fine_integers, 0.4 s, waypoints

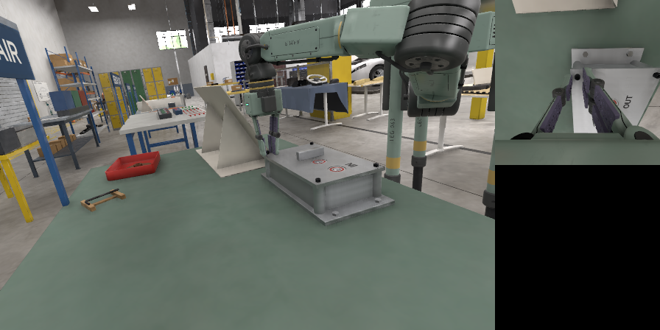R 579 -267 953, 0 0 -100, -92 39 0, 18. Base. Camera 1070 247 1139, -60 -74 -30, -75 65 -12
57901,-26740,95293,-17354,26180,31,1786,0,0,0

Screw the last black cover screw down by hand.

57323,-26698,95304,-27546,15116,28,1790,4,-4,0
